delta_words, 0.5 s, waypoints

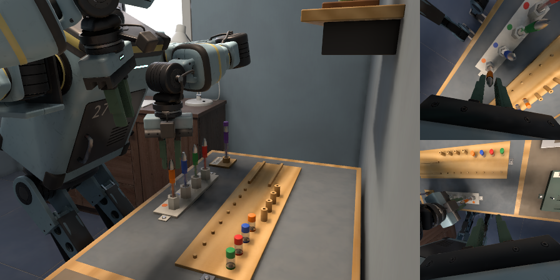R -161 132 593, 10 97 23, -16 24 -96, 26. L -102 293 762, 0 100 0, 100 0 3, 21. Base. Camera 414, -1 30 96, 100 2 0

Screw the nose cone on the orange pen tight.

R down 1 tipaway 0 L up 1 near 1 ccw 64 B500500500
